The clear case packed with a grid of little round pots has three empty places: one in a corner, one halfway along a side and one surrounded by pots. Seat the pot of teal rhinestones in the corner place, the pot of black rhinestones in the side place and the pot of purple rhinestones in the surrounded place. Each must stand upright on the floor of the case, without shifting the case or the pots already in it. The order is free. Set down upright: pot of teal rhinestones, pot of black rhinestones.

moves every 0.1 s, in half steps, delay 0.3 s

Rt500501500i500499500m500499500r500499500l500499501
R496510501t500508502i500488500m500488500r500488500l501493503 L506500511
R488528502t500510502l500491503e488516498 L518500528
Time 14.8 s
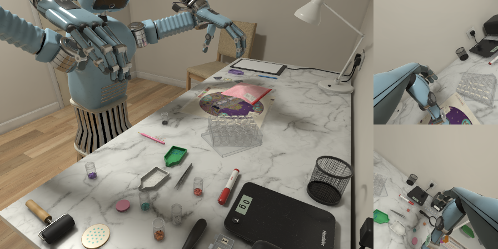C530 R451538381500600500585500448108t516523626i525655627m507655627r489656622l472656603e347504422 L531549472500600500415500552108t516477626i525345627m506345627r489344622l472344603e517531560

R480548501500500502500t500511500i500488500m500488500r500488500l500488501e477528493 L526500537
R474568502t500511499i500488500m500488500r500488500l500489500e474522504 L526498539
R470582500502500502500t500511499i500488500m500488500r500488500l500489499e474512518 L518498528
R466588501503500504500i500488500m500488500r500488500l500489500e476514516
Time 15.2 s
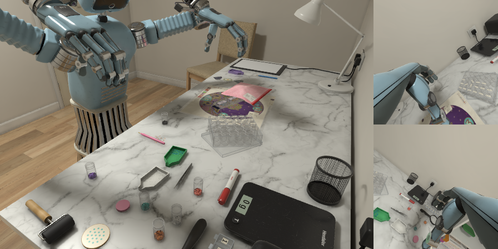C530 R449542382500600500585500448097t516531628i525644627m506644627r489645622l473647607e346506422 L533549475500600500415500552108t516477626i525345627m506345627r489344622l472344603e516531564

R466592501t500507499i500488500m500488500r500488500l500489500e480510515 L500500502
R466594501501500504500t500509500i500488500m500488500r500488500l500488500e488500516
R464594501503500504500t500512500i500490500m500489500r500490500l500490500
R466594501503500504500t500512500i500495500m500495500r500495500l500496500
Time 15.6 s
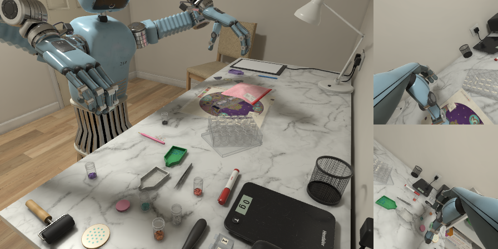C530 R443561382498600501586502448070t516543628i525630627m506630627r489630622l473632606e340510425 L536549480500600500415500552108t516477626i525345627m506345627r489344622l472344603e514531570

R470590500501500504500t500508500i500499500m500499500r500497500l500498500 L500500500
R472584502501500504500t500504500i500495500m500497500
R480572501t500504499i500499500m500499500
R488554500500500502500t500504500i500497500m500498500
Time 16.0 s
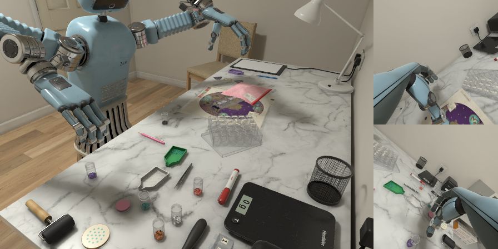C530 R435582382496600503585505448047t516555628i525619627m506618627r489619622l473622606e339509427 L536549480500600500415500552108t516477626i525345627m506345627r489344622l472344603e514531570

R494532501t500511499i499494499m500496499
Rt500501500i500501500m500501500
R498500500m500501500
hold
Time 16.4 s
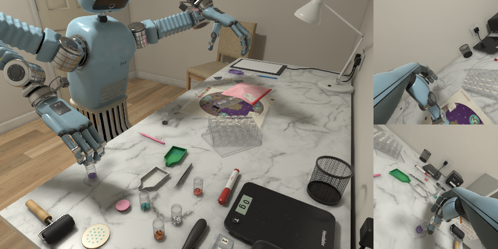C530 R431596382495600504586506449040t516560627i525616627m506617627r489618622l473621606e341509424 L536549480500600500415500552108t516477626i525345627m506345627r489344622l472344603e514531570

hold
hold
R500510500
R500520498500502502500r500497500l500497500
R502526498t500501500i500499500
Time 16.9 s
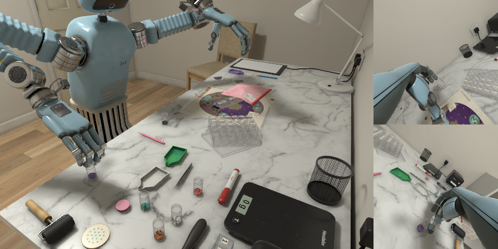C530 R431597382494600503585507449040t516561627i525617627m506617627r489618622l473621606e341510423 L536549480500600500415500552108t516477626i525345627m506345627r489344622l472344603e514531570

R500526500t500503499i500497500m500497500
R500522502t500501500i500499500m500499500l500499500
R500514500t500501500i500499500
R500506500t500501500i500499500m500499500
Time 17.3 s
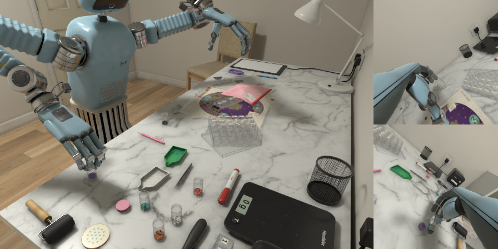C530 R431601382493600504585507448040t516561627i525617627m506617627r489616622l473619606e341513421 L536549480500600500415500552108t516477626i525345627m506345627r489344622l472344603e514531570

hold
hold
Rt500504499i500495500m500495500r500495500l500495500
Rt500504499
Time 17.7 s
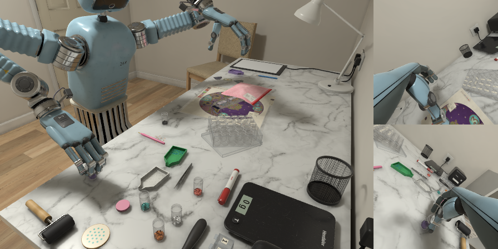C530 R431604382494600504585507448036t516563627i525615627m506616627r489615622l472618606e341516419 L536549480500600500415500552108t516477626i525345627m506345627r489344622l472344603e514531570

Rt500505501i500495500m500495500r500495500l500495500
Rt500505501i500495500m500495500r500495500l500495500
Rt500504500i500495500m500495500r500495500l500495500
Rt500504499i500499500m500495500r500495500l500495500
